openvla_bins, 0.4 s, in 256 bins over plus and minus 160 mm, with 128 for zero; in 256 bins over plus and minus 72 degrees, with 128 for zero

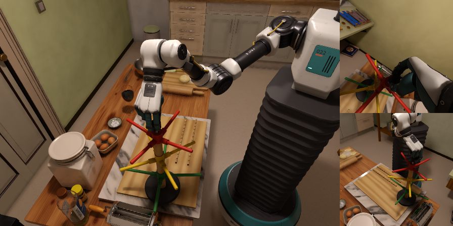R -44 33 717, 3 73 68, -20 67 -71, 24, tips 16 26 124, 24 64 126, 6 65 125, -10 43 55, -22 41 51. Base. Camera 1712, -3 -73 -69

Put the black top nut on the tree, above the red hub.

128 130 132 128 128 128 25 128 128 128 128 128 128 128 128 128 128 128 128 128 128 128 128 128 128
